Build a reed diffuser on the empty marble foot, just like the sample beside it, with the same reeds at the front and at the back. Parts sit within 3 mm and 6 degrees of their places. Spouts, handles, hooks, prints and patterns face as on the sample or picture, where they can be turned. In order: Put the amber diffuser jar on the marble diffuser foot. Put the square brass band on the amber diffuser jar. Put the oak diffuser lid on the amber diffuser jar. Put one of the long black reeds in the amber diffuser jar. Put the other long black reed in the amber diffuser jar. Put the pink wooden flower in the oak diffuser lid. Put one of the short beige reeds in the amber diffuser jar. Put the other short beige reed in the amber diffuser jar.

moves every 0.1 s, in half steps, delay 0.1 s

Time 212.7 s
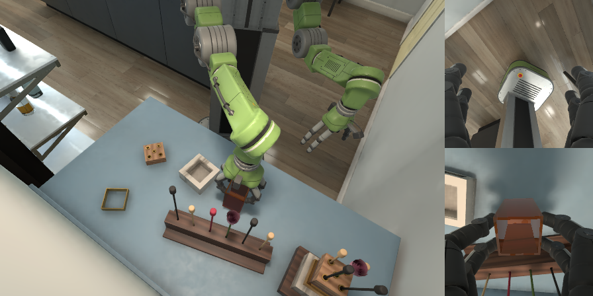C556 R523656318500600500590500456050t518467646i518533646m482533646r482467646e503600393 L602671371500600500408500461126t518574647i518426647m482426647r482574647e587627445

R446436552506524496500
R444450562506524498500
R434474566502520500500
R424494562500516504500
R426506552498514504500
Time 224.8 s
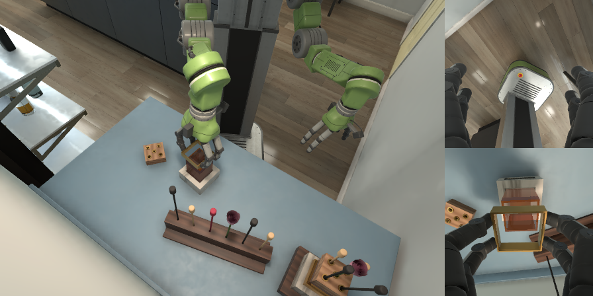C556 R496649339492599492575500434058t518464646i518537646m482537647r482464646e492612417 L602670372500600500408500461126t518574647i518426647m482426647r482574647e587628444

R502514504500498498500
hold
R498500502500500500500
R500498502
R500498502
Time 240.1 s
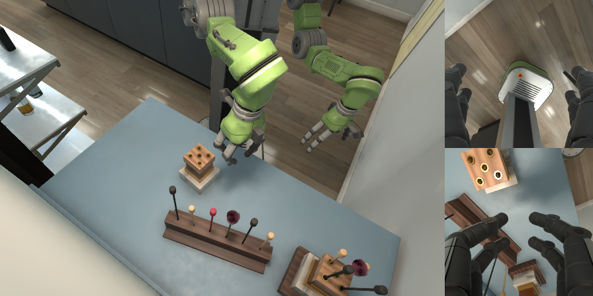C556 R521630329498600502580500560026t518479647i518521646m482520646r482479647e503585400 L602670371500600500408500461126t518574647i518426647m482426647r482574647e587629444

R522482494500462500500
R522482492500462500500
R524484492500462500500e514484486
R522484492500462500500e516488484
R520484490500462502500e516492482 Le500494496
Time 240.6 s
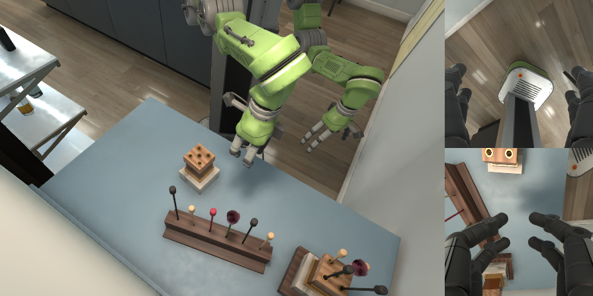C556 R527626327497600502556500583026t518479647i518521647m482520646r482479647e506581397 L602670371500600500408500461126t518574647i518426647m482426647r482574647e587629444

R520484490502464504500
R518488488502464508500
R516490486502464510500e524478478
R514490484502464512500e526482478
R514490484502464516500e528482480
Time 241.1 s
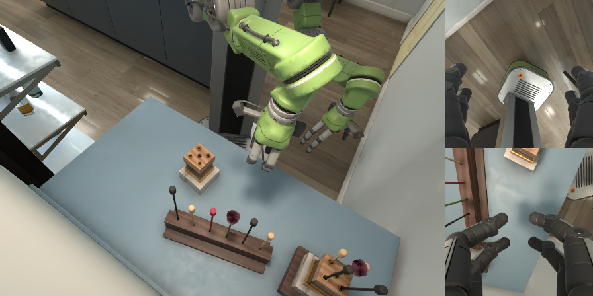C556 R532623322490600503524500597026t518479647i518521647m482520646r482479647e512576392 L602670371500600500408500461126t518574647i518426647m482426647r482574647e587628444

R512492484500466518500e530480484
R510496482498466518500e530484486
R508496482498468520500e528486488
R508496482498468522500e530484492
R506496480494470522500
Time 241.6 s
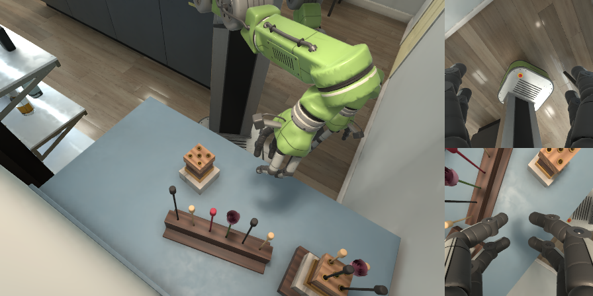C556 R536621316472596497489499599026t518479647i518521647m482520646r482479647e521569388 L602670371500600500408500461126t518574647i518426647m482426647r482574647e587628444

R504500480492470522500
R502502480492472524500e526508502 Le500498496
R502502480492472526500
R500502480490472526500
R500502480486472524500
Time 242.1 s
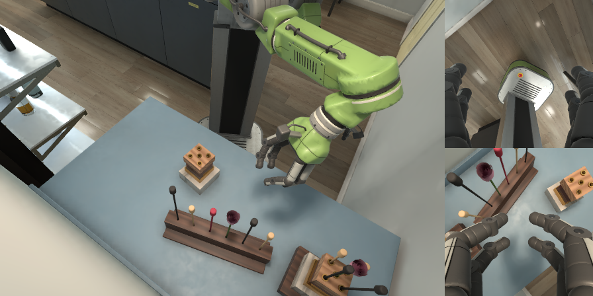C556 R537621309453586482462499593026t518479647i518521647m482520646r482479647e528570389 L602671372500600500408500461126t518574647i518426647m482426647r482574647e587628445

R498504480484474524500
R498506480484474524500
R498504480484474524500
R496506480482476524500
R496506480480476524500
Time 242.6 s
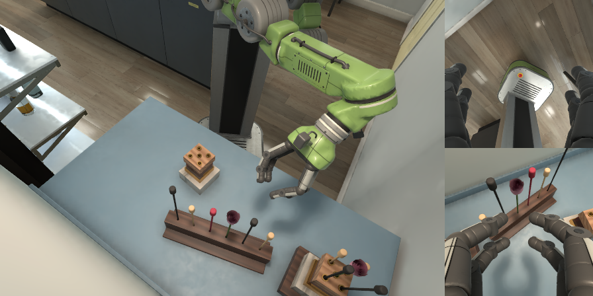C556 R537622303444572460442500582026t518479647i518521647m482520646r482479647e530581393 L602670371500600500408500461126t518574647i518426647m482426647r482574647e587628445

R496506480480476522500
R496504482482476520500
R496504486484482514500
R498504492488488510500
hold
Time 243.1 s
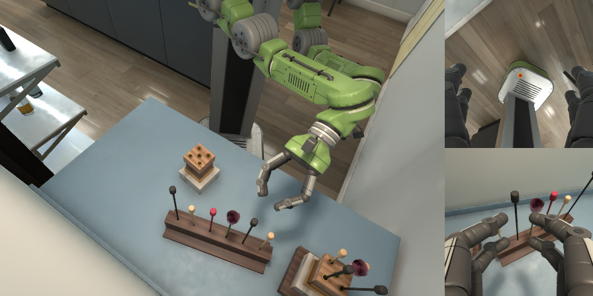C556 R536624296442552437426500567026t518479647i518521647m482520646r482479647e529598399 L602670371500600500408500461126t518574647i518426647m482426647r482574647e587628444

R498498502498498502500
hold
hold
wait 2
R496498504
hold
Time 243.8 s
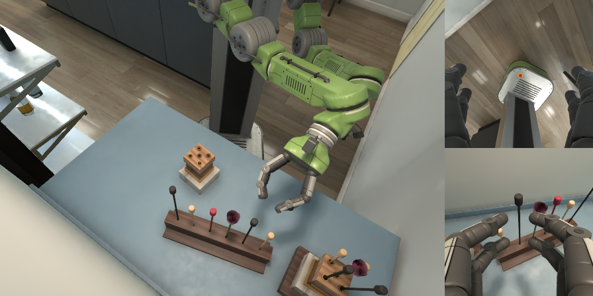C556 R536624295443550435425500566026t518479647i518521647m482520646r482479647e528599400 L602670371500600500408500461126t518574647i518426647m482426647r482574647e587628444

R496498504
hold
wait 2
R490502492
R480506482500498498500
R476506478
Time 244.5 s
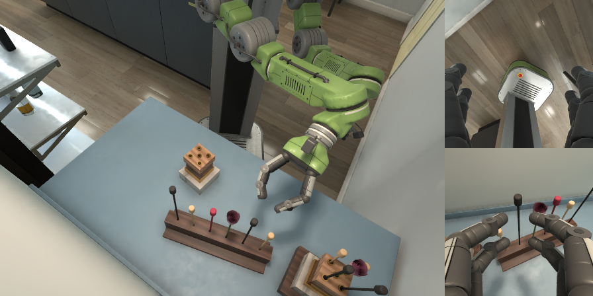C556 R535624295443550435425500566026t518479647i518521647m482520646r482479647e528599399 L602670372500600500408500461126t518574647i518426647m482426647r482574647e587628444

R474506478
R478506480
R480506484
R482504486
R486504490
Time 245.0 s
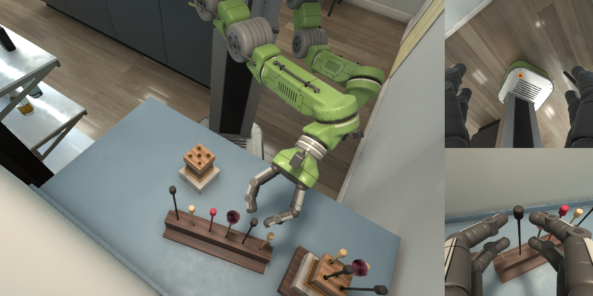C556 R530626288443551435424500566026t518479647i518521647m482520646r482479647e525597396 L602670371500600500408500461126t518574647i518426647m482426647r482574647e587628444

R492502496
hold
hold
hold
R496496502t500505500i500495500m500496500r500505500
R496496500
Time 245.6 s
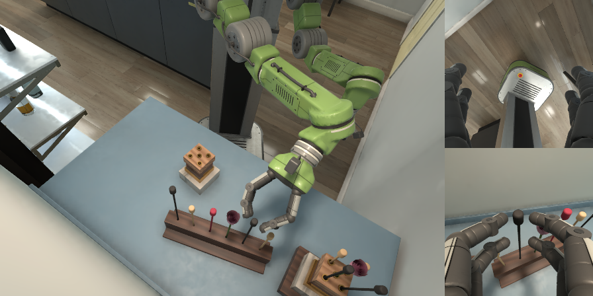C556 R528627286444551435424500565024t518480647i518520647m482520646r482480647e525596395 L602670371500600500408500461126t518574647i518426647m482426647r482574647e587628444

Rt500505500i500495500m500495500r500505500
Rt500505500i500495500m500495500r500505500
Rt500505500i500495500m500495500r500505500
Rt500505500i500495500m500495500r500505500
Rt500500499i500500499m500495500r500505500
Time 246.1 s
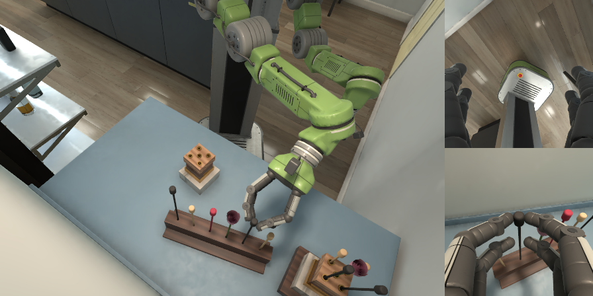C556 R528627286444551435424500565012t518487647i518514647m482513646r482487647e525596394 L602670371500600500408500461126t518574647i518426647m482426647r482574647e587628444

Rt500500499i500500499m500495500r500505500
Rm500495500r500505500
Rm500495500r500505500
Ri500498499m500499499r500502499
Rt500505499i500493498m500494497r500506497
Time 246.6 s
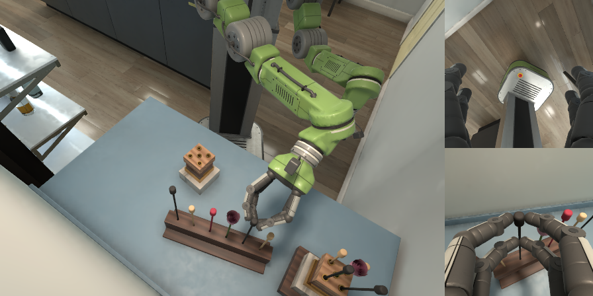C556 R528627286444551435424500565013t518487647i518515646m482507647r482493647e525596394 L602670371500600500408500461126t518574647i518426647m482426647r482574647e587628444

Rt500505498i500492497r500507496
Rt500506498m500493497
R498494504
R498476504i500493498
R496454504
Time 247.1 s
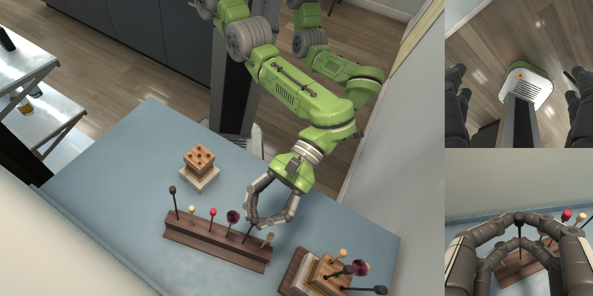C556 R528626286444551435424500565010t518488646i518514646m482507646r482494646e525596394 L602670371500600500408500461126t518574647i518426647m482426647r482574647e587628444

R496434504
R496424506 L498498502
R492418520502494498500
R486418540506490494500
R478424564510486494500
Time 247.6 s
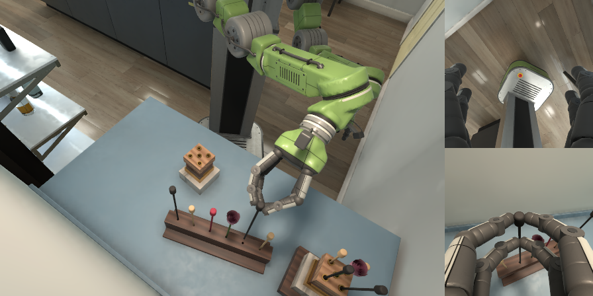C556 R527605290448553433422501562010t518488646i518514646m482507646r482494646e523594397 L602671371499600500408500461126t518574647i518426647m482426647r482574647e587628444

R470430584510486494500
R464444596506488496500
R462454600504490500500
R458464600502492504500
R452472600500490504500
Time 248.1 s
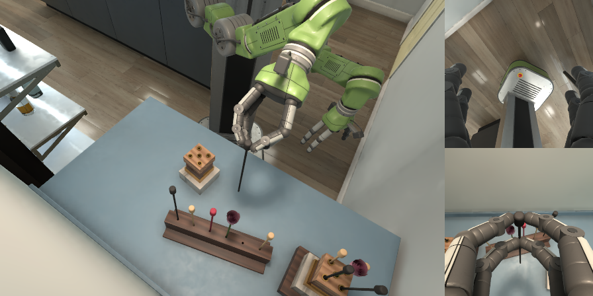C556 R519591314457557430414500552010t518488646i518514646m482507646r482494646e515604411 L602670371499600500408500461126t518574647i518426647m482426647r482574647e587628444

R444484596498486504500
R434492590496482504500
R432504576496480504500
R440512558498482502500
R462522534500488502500
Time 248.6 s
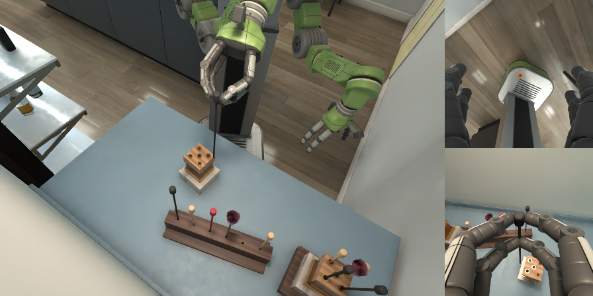C556 R505589335468553422407499537010t518488646i518514646m482507646r482494646e505615425 L602670372499600500408500461126t518574647i518426647m482426647r482574647e587628444

R482526516
R496518504
R500506502500500500500
hold
hold
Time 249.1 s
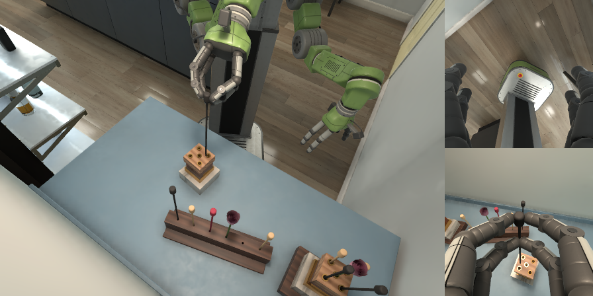C556 R502593337471553420406499533010t518488646i518514646m482507646r482494646e500620431 L602671371500600500408500461126t518574647i518426647m482426647r482574647e587628444

R490500494
R484504486
R482508484500500502500
R484510486
R490512492
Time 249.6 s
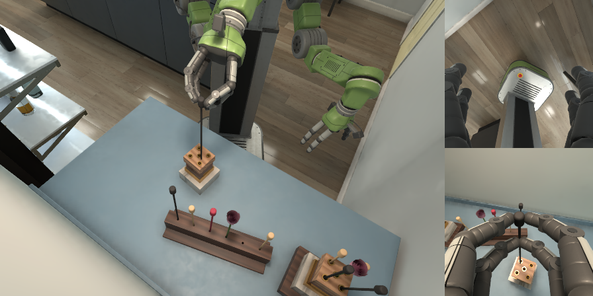C556 R498595334471553420406498533010t518488646i518514646m482507646r482494646e499621430 L602670371500600500408500461126t518574647i518426647m482426647r482574647e587628444

R496516500498500500500
R498524504
R500532504
R500542504
R500550504
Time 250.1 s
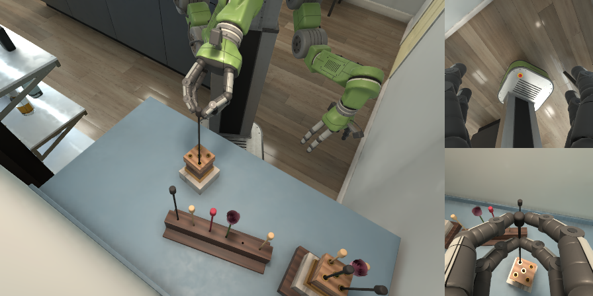C556 R498602334470552420406498533010t518488646i518514646m482507646r482494646e497625433 L602670371500600500408500461126t518574647i518426647m482426647r482574647e587628444

R498554504
R498554504
R498552506
R500550506
R500546504
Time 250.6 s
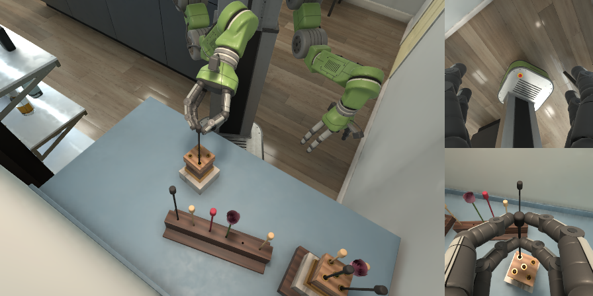C556 R498617334470552420406498533010t518488646i518514646m482507646r482494646e494632441 L602670371500600500408500461126t518574647i518426647m482426647r482574647e587628444

R500540504
R498528504
R498516502
R498508502
R500502502
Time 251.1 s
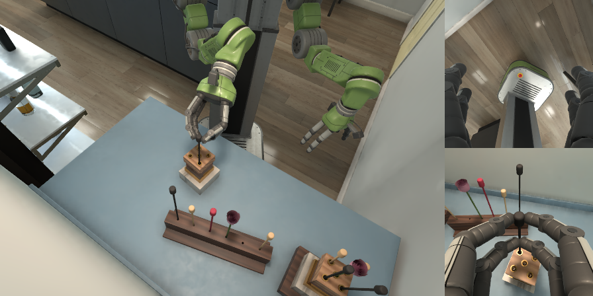C556 R498624334470552420406498534010t518488646i518514646m482507646r482494646e493635444 L602670371500600500408500461126t518574647i518426647m482426647r482574647e587628444

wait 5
R500498502
hold
hold
R500500502t500504499i500494498m500495498r500505498
Rt500501499i500498499m500498499r500502499e504506492
Rt500499500i500501500m500501500r500499500
Rt500499500r500499500
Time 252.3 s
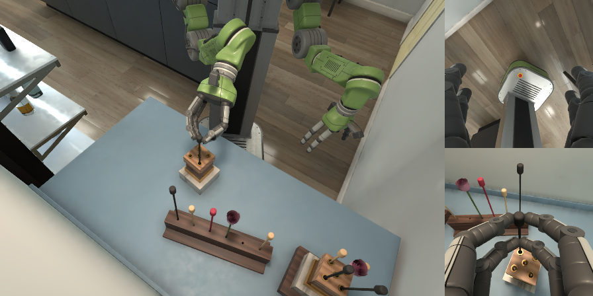C556 R498624334471552420406498534011t518487646i518514646m482507646r482494646e493635444 L602670371500600500408500461126t518574647i518426647m482426647r482574647e587628444

Rt500498500i500502500m500502500r500498500
Rt500497500i500503500m500503500r500497500
Rt500494500i500506500m500508500r500493500
Rt500494500i500506500m500511500r500488500
Rt500496500i500503500
hold
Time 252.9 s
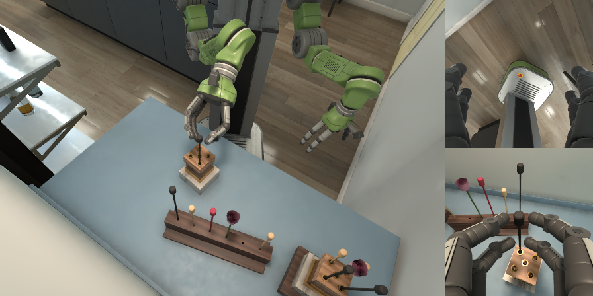C556 R498624334470552420406498534025t518480647i518521646m482517646r482483646e493635444 L602670371500600500408500461126t518574647i518426647m482426647r482574647e587628444

hold
hold
R500496504
R506488520
R510476530500502500500
R502450504502506498500
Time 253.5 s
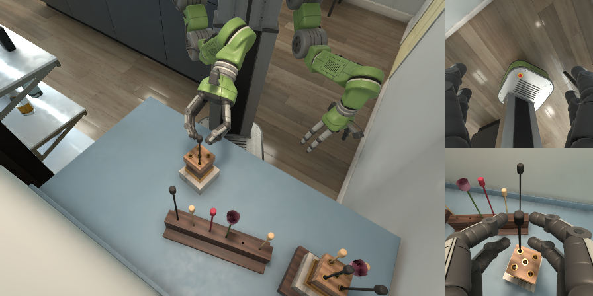C556 R498623336470552420406498533026t518480647i518521646m482520646r482480646e493635444 L602670371500600500408500461126t518574647i518426647m482426647r482574647e587628444

R490428466504510498500
R482422436506512496500
R476432422504512496500
R470466416500512498500
R468502416494514500500
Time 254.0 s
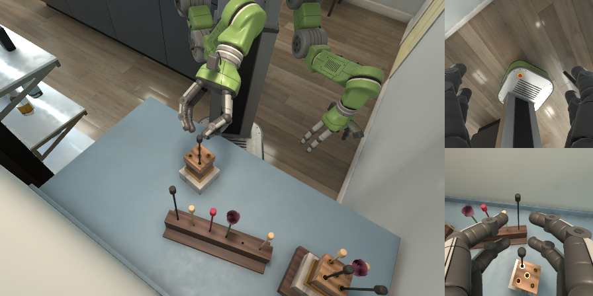C556 R496607326465556425409499542026t518480647i518521646m482520646r482480646e499624427 L602670371500600500408500461126t518574647i518426647m482426647r482574647e587628444

R472530432492512502500
R480546454492508504500
R488544472492504502500
R492532484494502502500
R496516492
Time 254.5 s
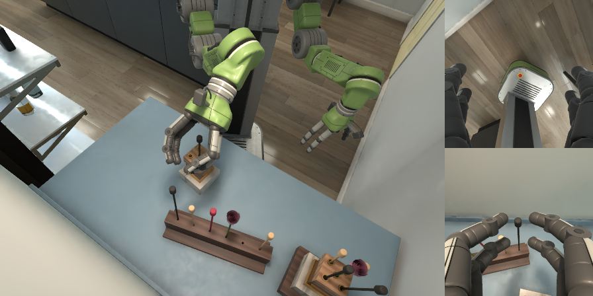C556 R489615308457551426414500550026t518480647i518521646m482520646r482480646e498624418 L602670371500600500408500461126t518574647i518426647m482426647r482574647e587628444

hold
hold
hold
R490504490498498498500
R482510476
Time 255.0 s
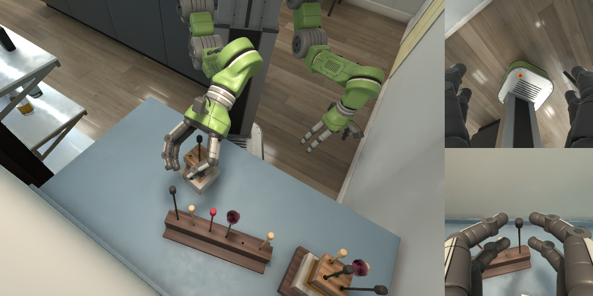C556 R489616307456550425414500550026t518480647i518521646m482520646r482480646e498624418 L602670371500600500408500461126t518574647i518426647m482426647r482574647e587628444

R480512472
R482510474
R484508478
R488506484
R494502492
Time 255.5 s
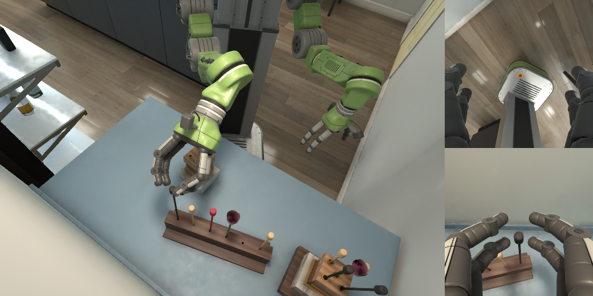C556 R484619300457550425413501550026t518480647i518521646m482520646r482480646e497623414 L602670371500600500408500461126t518574647i518426647m482426647r482574647e587628444

hold
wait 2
R498498502t500505500i500495500m500496500r500504500
hold
Rt500505500i500495500
R500498502t500505500i500495500m500496500r500504500
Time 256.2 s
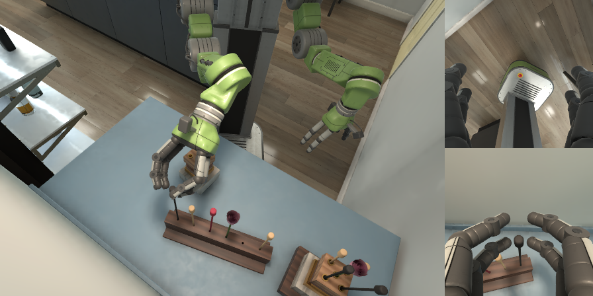C556 R484619299457550425413501550019t518483647i518518647m482517646r482482646e496623413 L602670371500600500408500461126t518574647i518426647m482426647r482574647e587628444

Rt500505500i500495500m500496500r500504500
Rt500505500i500495500r500504500
Rt500505500i500495500m500496500r500504500
R498498502t500505500i500495500m500501500r500499500
Rt500505500i500495500r500499500
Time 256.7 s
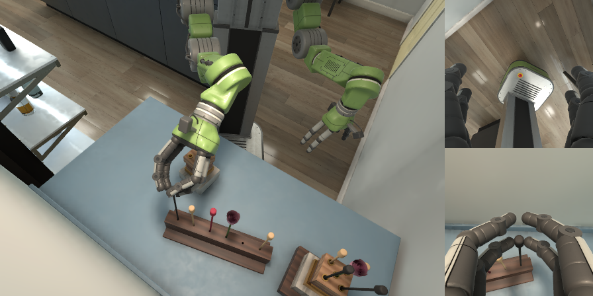C556 R484619299457550425413501550005t518490647i518511647m482514647r482486647e496623413 L602670371500600500408500461126t518574647i518426647m482426647r482574647e587628444

Rt500504500i500495500m500501500
Rt500502499i500496499m500494499r500506499
Rt500505497i500492496m500490497r500510497
Rt500503498i500494497m500492498r500508498
hold
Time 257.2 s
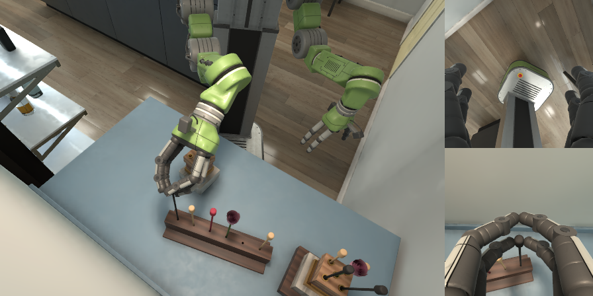C556 R484619299457550425413501550000t518494646i518507647m482513647r482487647e496623413 L602670371500600500408500461126t518574647i518426647m482426647r482574647e587628444

Rt500503499r500506498
hold
hold
Ri500496498
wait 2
R500478502i500496498
R500458502
R500442504t500502499
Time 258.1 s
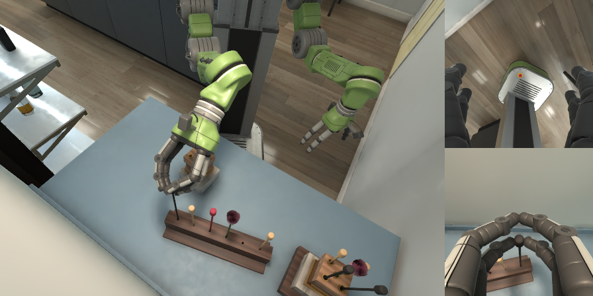C556 R484615299457550425413501550000t518494646i518507646m482513647r482487647e497621412 L602670371500600500408500461126t518574647i518426647m482426647r482574647e587628444

R498436506
R498430516
R496434530
R492444556500498500500
R490450578498496500500
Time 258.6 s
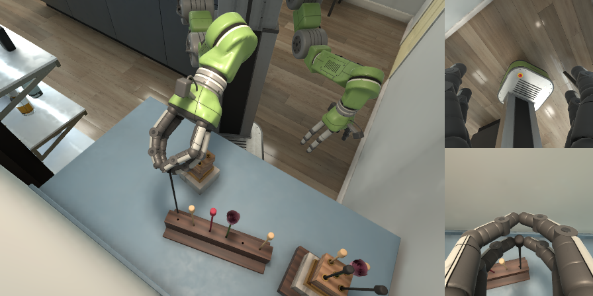C556 R483600303458550425413501549000t518494646i518507646m482513647r482487647e497616410 L602670371500600500408500461126t518574647i518426647m482426647r482574647e587628444

R494454590498494498500e494516536 Le500498498
R500456592500490498500
R514456586502482498500
R526458578504476496500
R532466564504474496500
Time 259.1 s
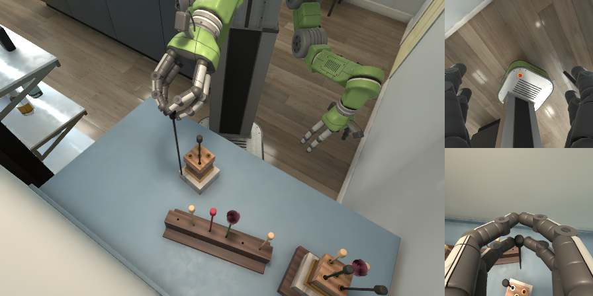C556 R486586328470550419407503537000t518494646i518507646m482513647r482487647e495618422 L602670371500600500408500461126t518574647i518426647m482426647r482574647e587628444

R528476550504478498500
R518496530502486498500
R508512514502492498500
R502512506
hold
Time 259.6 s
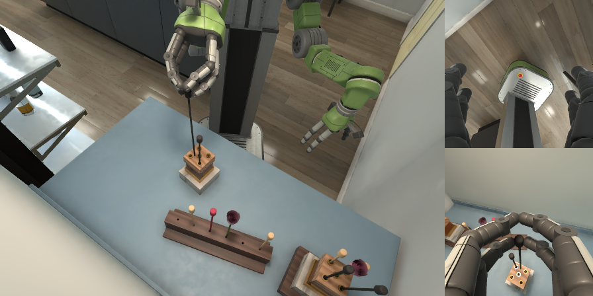C556 R491585335481552417403504525000t518494646i518507646m482513647r482487647e494618426 L602670371500600500408500461126t518574647i518426647m482426647r482574647e587628444

R500500502
hold
R498500504
R490502510
R482506514
R484512514500500502500
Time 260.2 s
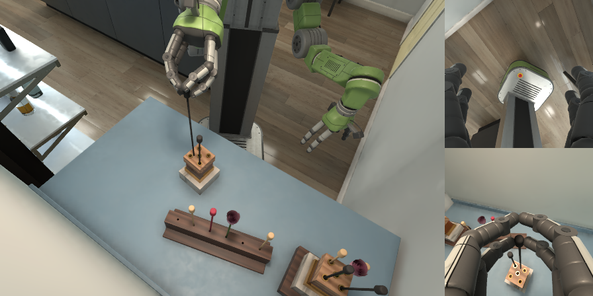C556 R489586336481552417403504525000t518494646i518507646m482513647r482487647e493619427 L602670371500600500408500461126t518574647i518426647m482426647r482574647e587628444

R488516510
R494522506
R500526502i500497499
R502538502
R502550502
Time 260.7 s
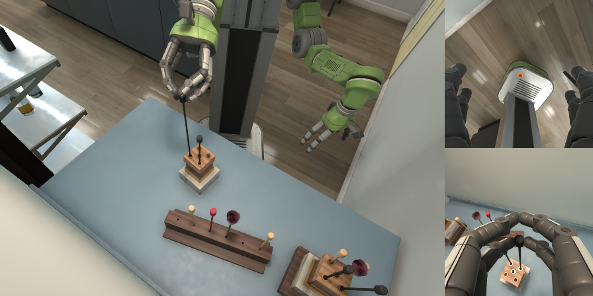C556 R488592337480552417403503525000t518494646i518507646m482513647r482487647e492623430 L602670371500600500408500461126t518574647i518426647m482426647r482574647e587628444

R502554502i500496498
R500556504
R500556504
R502556502
R502552502
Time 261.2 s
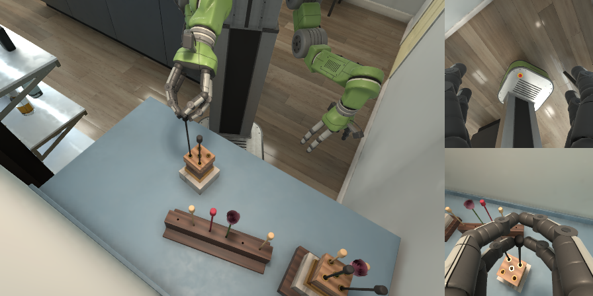C556 R488609337480552417403503525000t518494646i518507646m482513647r482487647e490633440 L602670371500600500408500461126t518574647i518426647m482426647r482574647e587628444

R502544502
R500532502
R500520502
R500510504
hold
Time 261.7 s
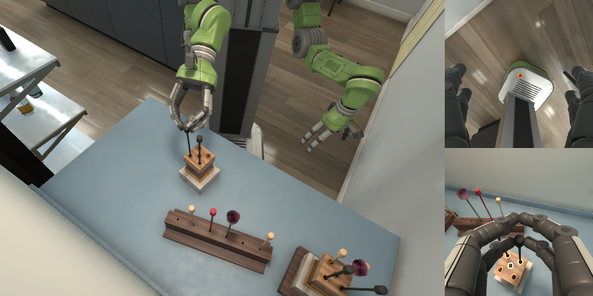C556 R489617337480552417403503525000t518494646i518507646m482513647r482487647e490636445 L602670371500600500408500461126t518574647i518426647m482426647r482574647e587628444

R498500502
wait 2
Ri500497499m500494498
Rt500497499i500501499m500497498r500503498
Rt500488500i500511500m500505499r500495499
Rt500482500i500518501m500510500r500489500
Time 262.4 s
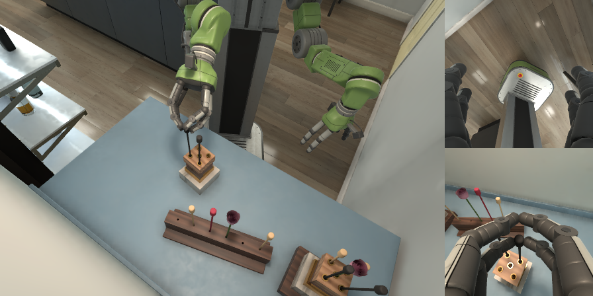C556 R488617337480552417403503525000t518494646i518507646m482513647r482487647e489636445 L602670371500600500408500461126t518574647i518426647m482426647r482574647e587628444

Rt500484500i500517501m500511500r500488500
R500498502t500491500
Ri500504500m500504500r500497500
hold
hold
